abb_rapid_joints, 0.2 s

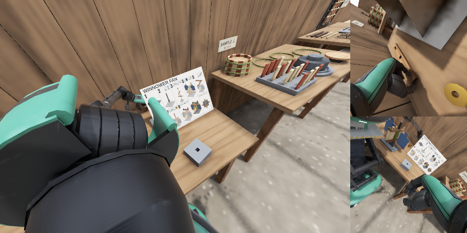R joints 68 50 -50 112 106 -86 -44, 399 -99 269, 0 0 -100, -23 97 0, 11, tips 15 34 124, 24 60 125, 7 60 125, -10 40 66, -21 39 60. L joints 149 122 -133 44 105 -56 -97, 182 810 25, 0 32 -95, -98 17 5, 18, tips 15 -24 124, 14 -70 125, 7 -44 75, -10 -41 66, -22 -39 60. Torso joints 251. Base. Head 60 41. Camera 93 73 567, 30 66 -69, 86 -50 -10
T_ROB_R: MoveAbsJ [68.1,49.6,-50.5,112.2,105.8,-86.3,-44.4], vmax, fine, tool0;
T_ROB_R: g_MoveTo 11.3;
T_ROB_R: Set_thumb [15.0,33.6,124.3];
T_ROB_R: Set_index [24.1,60.2,125.0];
T_ROB_R: Set_middle [6.6,59.6,125.1];
T_ROB_R: Set_ring [-9.7,40.1,66.3];
T_ROB_R: Set_little [-21.4,38.5,60.1];
T_ROB_L: MoveAbsJ [148.5,121.5,-132.6,43.6,105.3,-55.6,-97.4], vmax, fine, tool0;
T_ROB_L: g_MoveTo 17.7;
T_ROB_L: Set_thumb [14.9,-24.2,124.0];
T_ROB_L: Set_index [14.4,-69.9,125.3];
T_ROB_L: Set_middle [6.6,-43.8,74.5];
T_ROB_L: Set_ring [-9.9,-40.6,65.6];
T_ROB_L: Set_little [-21.6,-39.1,59.6];
Set_torso [250.6];
Set_base [0.0,0.0,0.0];
Set_head [60.0,40.5];

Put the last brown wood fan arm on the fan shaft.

T_ROB_R: g_MoveTo 11.4;
T_ROB_R: Set_thumb [15.1,33.0,124.4];
T_ROB_R: Set_middle [6.6,60.4,124.9];
T_ROB_R: Set_little [-21.3,38.5,60.2];
T_ROB_L: MoveAbsJ [146.7,122.6,-130.5,44.0,105.5,-56.3,-98.5], vmax, fine, tool0;
T_ROB_L: g_MoveTo 17.5;
T_ROB_L: Set_thumb [15.1,-24.4,124.0];
T_ROB_L: Set_index [14.2,-69.5,125.2];
T_ROB_L: Set_middle [6.6,-43.8,74.6];
T_ROB_L: Set_ring [-9.9,-40.6,65.7];
T_ROB_L: Set_little [-21.6,-39.3,59.7];
Set_base [0.0,-0.1,0.0];
Set_head [59.9,40.5];
